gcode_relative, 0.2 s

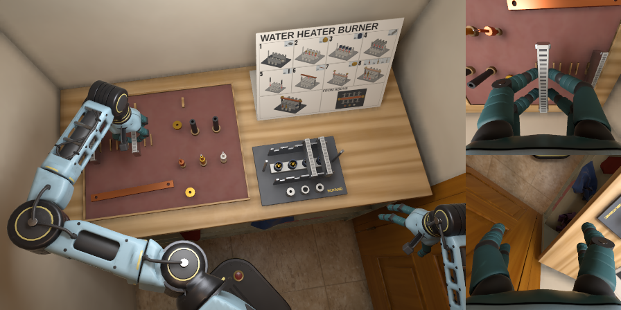R 547 -77 135, 0 0 -100, 0 100 0, 112, tips 19 -66 131, 19 66 131, -19 66 131, -19 -66 131. L 190 629 147, -1 1 -100, -82 58 1, 8, tips 18 12 130, 19 -12 130, -19 -12 130, -19 12 130. Base. Camera 150 175 1077, 21 22 -95, 73 -68 0

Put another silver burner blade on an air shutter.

T2 G91 G1 X36.3 Y-44.5 Z5.1 A0.0 B0.0 C0.0 S0.0
